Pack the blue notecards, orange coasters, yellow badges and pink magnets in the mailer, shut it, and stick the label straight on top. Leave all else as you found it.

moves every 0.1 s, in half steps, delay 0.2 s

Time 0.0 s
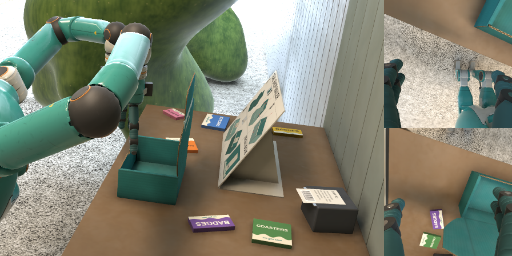C522 R478627540500600499478501598126t500425646i512574647m488574647e467587469 L455646634500600500522500402126t500575645i512426647m488426647e402601685

hold
B500501499
B501504497
B502509495
B503513492
B504517489
B506521487
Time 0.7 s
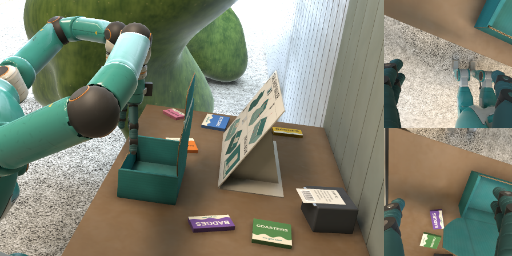C522 R478627540500600500479500598126t500425646i512574647m488574647e467587470 L456646635500600500521500402126t500575645i512426647m488426647e403601686

B507525485
B507528482
B507530480
B508532479
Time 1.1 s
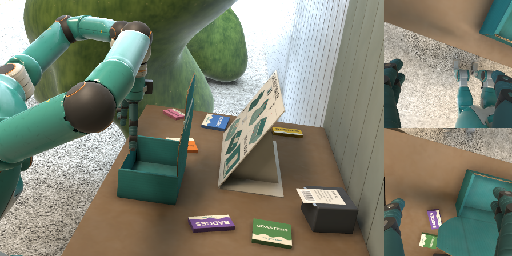C522 R478627545500600500482500598126t500425646i512574647m488574647e464587475 L460646640500600500517500402126t500575645i512426647m488426647e408601694

B509535478
B510537477
B510537476
B510538476
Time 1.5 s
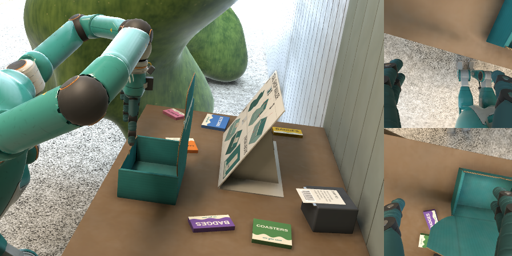C522 R478627552500600500489500599126t500425646i512574647m488574647e459587483 L465646649500600500511500401126t500575645i512426647m488426647e418601705

B510538476
B510537476
B509537476
B509536477
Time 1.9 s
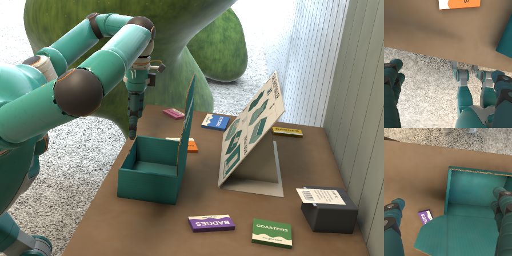C522 R479627562500600500496500600126t500425646i512574647m488574647e455587494 L473646659500600500504500400126t500575645i512426647m488426647e429601718

B509534479
B508531480
B507528482
B506525484
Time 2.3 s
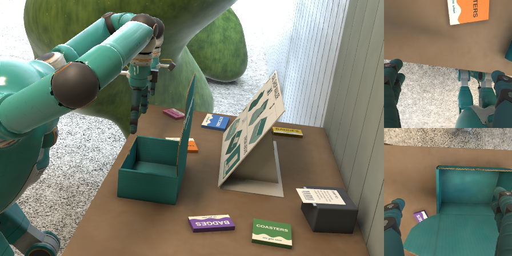C522 R480627570500600500503500600126t500425646i512574647m488574647e452587504 L481646667500600500497500400126t500575645i512426647m488426647e442601730

B506522486
B505519488
B504515491
B502511493
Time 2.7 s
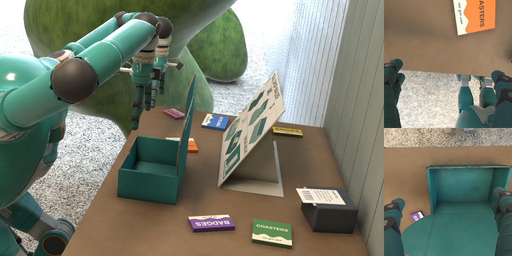C522 R481627575500600500507500600126t500425646i512574647m488574647e450587511 L486646672500600500492500400126t500575645i512426647m488426647e451601737

B501506496
hold
hold
R505508518t500501500i500499500m500499500 L516502509501488501500t500498500i500502500m500502500
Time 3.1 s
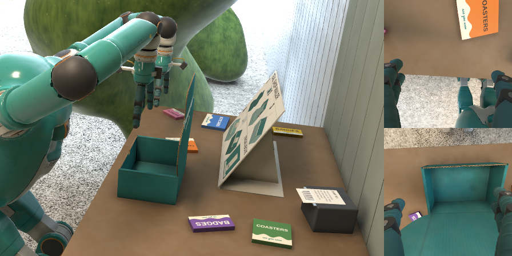C522 R482627579500600499510501599126t500425646i512574647m488574647e449587515 L490647676500600500490500401126t500575645i512426647m488426647e455601741

R510518545501498499500 L538506524501472501500t500495500i500505500m500505500
R520530584500496497500t500506503i500495502m500495502 L565514544500452503500t500495500i500505500m500505500
R529538613501494496500t500503500i500499500m500499500e557494588 L590518561501434501500t500496500i500504500m500504500
R531542629500492497500t500505501i500496501m500496501e558494605 L608522578501418501500t500496500i500504500m500504500
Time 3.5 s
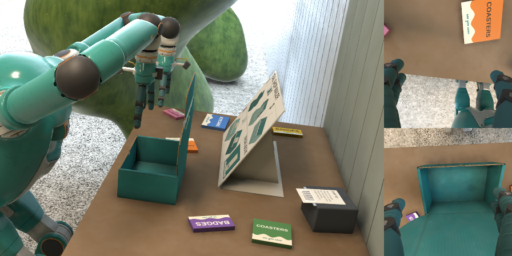C522 R483629583500600500509500600126t500426646i512573647m488573647e451587518 L493647677499600501499501400126t500573646i512429647m488429647e455602741

R531540632500492497500t500509502i500493502m500493502e553500617 L615522587500408500500t500498500i500499500m500499500
R534540637499492499500t500498499i500501499m500501499e549510630 L614524594500406497500t500497501i500503501m500503501
R537544640497490500500t500502500i500498500m500498500e543520640 L610524593501408496500t500499500i500502500m500502500
R541548636499488501500t500496498i500502498m500502498e533530639 L598520585503416497500t500497501i500503501m500503501
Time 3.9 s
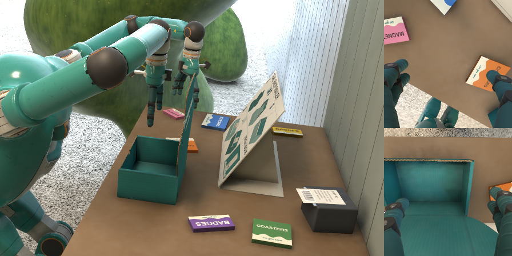C522 R490637609502600499504501600119t500432647i512568648m488568648e464586539 L516651692497600500554501416117t500567646i512433647m488433647e459604739

R548552625501486501500t500502500i500499500m500499500e522542632 L585518573503428497500t500492502i500507501m500507501
R558554611504482501500t500498499i500503499m500503499e515554623 L563514553503446497500t500499500i500500499m500500499
R568554598504480501500t500498499i500501499m500501499e505562619 L543508536503464497500t500495500i500503500m500503500
R560544571503484500500 L523502519503482497500t500504498i500496499m500496499
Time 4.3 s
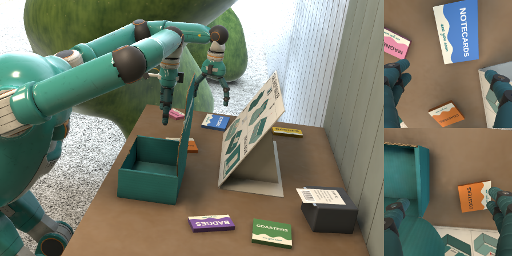C522 R499647638501600498496502600119t500432647i512568647m488568647e472592570 L537656710498600499593501463110t500564647i512436648m488436648e467607733

R544530543503490500500 Li500497499m500497499
R525512517503494497500 L501500499
R510504504
L500500500t500501500
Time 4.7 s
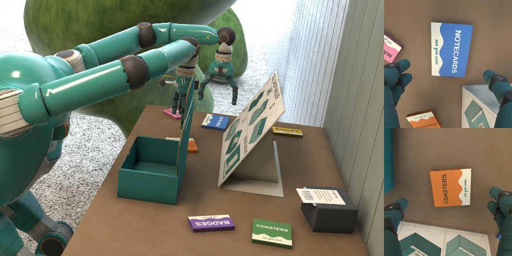C522 R511656653499600499484501599121t500430646i512568647m488568647e472604591 L543657715499600500598500479111t500564646i512436647m488436647e470608730

hold
hold
hold
R501524501t500504500i500499500m500499500 L501516501t500494500i500505500m500505500
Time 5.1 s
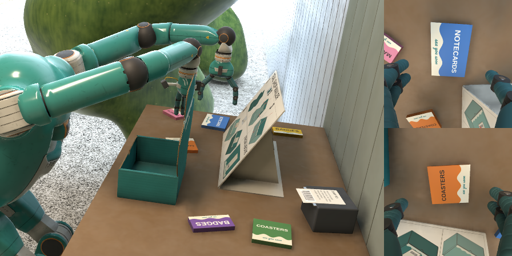C522 R512657654500600500483500599121t500430646i512569646m488569646e472604592 L543657715500600500598500479114t500566645i512435646m488435646e470608730

R503550503t500505501i500496501m500496501 L503534503
R503574503t500503500i500496500m500496500 L505556507t500498500i500502500m500502500
R503582503t500502501i500497501m500497501 L506568508500502500500t500495501i500504501m500504501
R501570501t500507501i500494501m500494501e510532501 L505566507t500502500i500502500m500502500
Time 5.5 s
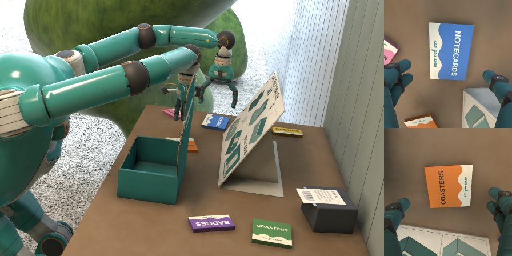C522 R513664654500600500483500599116t500434646i512566647m488566647e473607591 L544662715500600500598500479105t500561646i512439646m488439646e470609730

R501548501t500499500i500499500m500499500e504518501 L504556504500502500500t500496501i500506501m500506501
R500532500t500503501i500496501m500496501 L502544504t500501500i500500499m500500499
R500522500t500498498i500502499m500502499 L501532501i500499500m500499500
R501514499t500503500i500498500m500498500 L500524500t500501499
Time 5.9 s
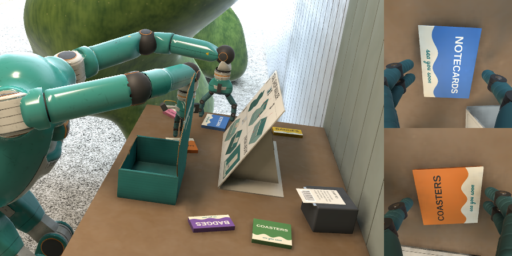C522 R513677655500600500483500599109t500436647i512562647m488562647e475614591 L545675717499600500597501478100t500560646i512443647m488443647e471614731

Rt500508501i500494501m500494501 L500516497
Rt500498499i500502499m500502499 L500508500
hold
Ri500504499
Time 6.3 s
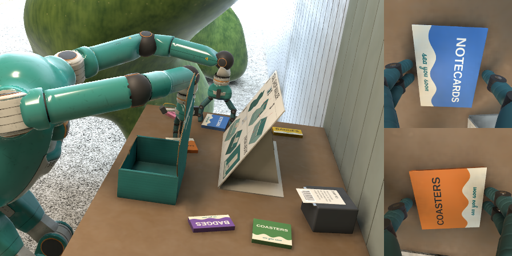C522 R513679655501600500483500599106t500438646i512561647m488560648e475615591 L545679717500600500597500478103t500560646i512441647m488441647e471616732

Rt500497499 L500504500
Rt500504500i500496500m500496500 Lt500495500i500504500m500504500
Rt500514500i500488500m500487500 Lt500487500i500512500m500512500
Ri500487500
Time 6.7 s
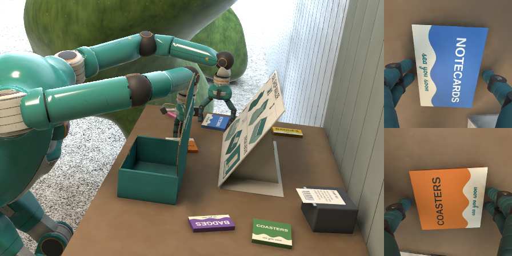C522 R513680654500600500483500599112t500435645i512564646m488564646e475615591 L545680717499600500597501478103t500560645i512441647m488441647e472616731

Rt500506501i500499500m500499500 L501504501t500498500i500501500m500501500
Rt500503502i500498501m500498501 Lt500497501i500503501m500503501
Rt500509502i500493501m500493501 Lt500491501i500507501m500507501
Rt500512501i500489501m500489501 Lt500488501i500509501m500509501
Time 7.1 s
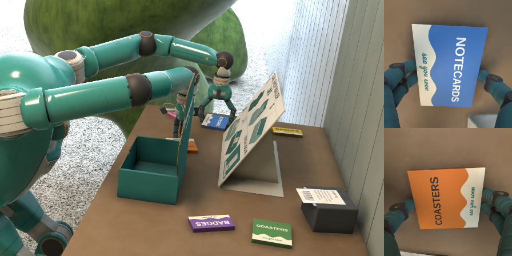C522 R513679654501600500483500599096t500443645i512556646m488556646e475615591 L545679717500600500597500478089t500553645i512447646m488447646e471616732

R500504500 Lt500486500i500512500m500511500
Rt500514500i500488501m500488501 L501504501m500512500
Rt500514500 Lt500487499i500512500
R500502500m500488500
L500502503
R500500500 L500500503
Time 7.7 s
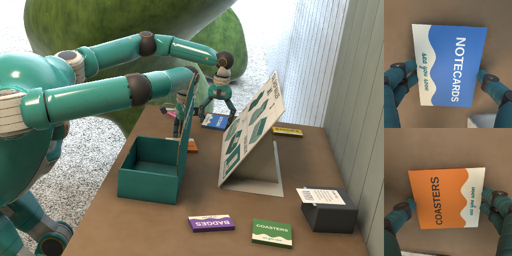C522 R513679655501600500483500599092t500445646i512554647m488554647e475615591 L545679717499600500597501478085t500551646i512449647m488449647e472616731

R500488500 L500488500
R499474499 L500474497
R488450492 L492456485
R472434483 L480448465500502497500
R449424467e499436445 L466452433501502496500e479468511
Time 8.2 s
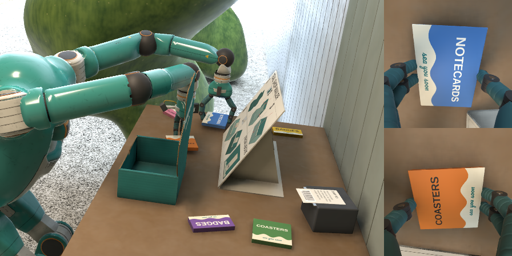C522 R513676654500600500483500599092t500445646i512554647m488554647e475614590 L545676716499600500598501478085t500551646i512449647m488449647e471615731

R430426449e497430424 L454460411503502497500e482468508
R419428431e493432410 L445466398503502497500e485472505
R422434420499500501500e487440401 L443466396500502497500
R431442407e483450397 L438466394500500497500
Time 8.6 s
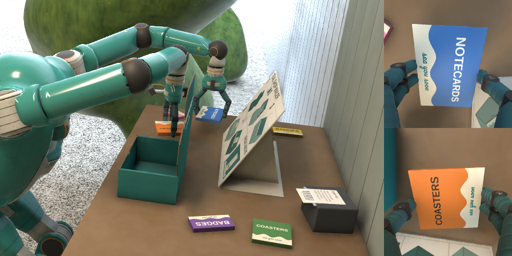C522 R501660646501600500483500599092t500445646i512554647m488554647e475602579 L536666701502600501597498476085t500551646i512449647m488449647e468609733

R439448398e477458392 L432464391
R449458390500502500500 L429462391499498499500
R457466387 L426464391499496499500
R466474387499500499500 L428466395499496499500
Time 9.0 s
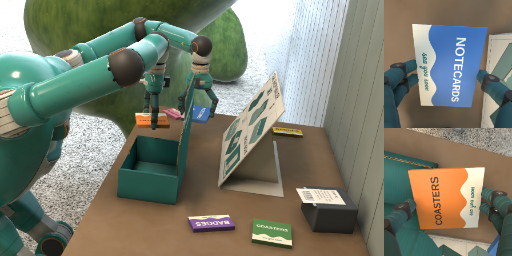C522 R486648626502600500483500599092t500445646i512554647m488554647e471590556 L522659679505600502597496476085t500551646i512449647m488449647e466604732

R473480385e456498391 L432470402500494500500
R478482379e446504388 L432474402499492501500
R479484372e434512382 L431476395499492501500
R480488368e426522388 L436478389499494501500e530464427
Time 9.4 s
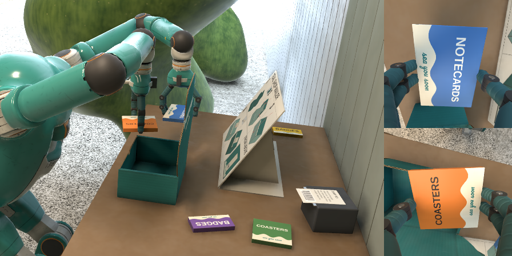C522 R479643602503600500484500599092t500445646i512554647m488554647e462588532 L506652657507600502598494480085t500551646i512449647m488449647e470599726

R483488365e416530393 L443484388497494503500e531466417
R486490365e410534403 L454490384497494506500e531472404
R485492366500500503500e405536415 L467496380497496506500e528480393
R485492366e404538428 L482502375e525488384
